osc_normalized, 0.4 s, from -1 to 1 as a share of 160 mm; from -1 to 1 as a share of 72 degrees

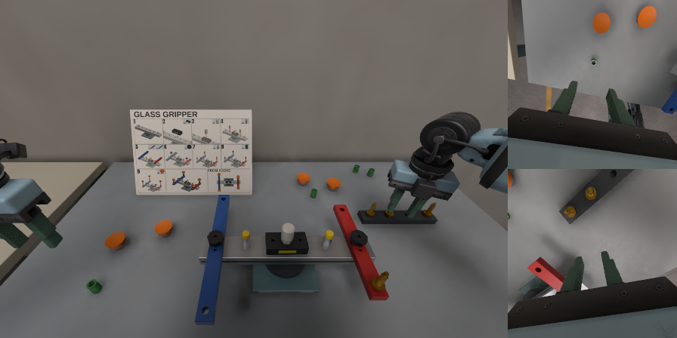R 532 -365 145, -1 0 -100, -41 -91 0, 32. L 398 382 219, 0 0 -100, 0 -100 0, 51. Base. Camera 186 0 537, 79 0 -61, 0 -100 0

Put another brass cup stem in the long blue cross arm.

[0.406, -0.308, -0.161, 0.002, -0.002, -0.124, 0.43, 0.000, 0.000, 0.000, 0.000, 0.000, 0.000, 0.07, 0.000, 0.000, 0.000]
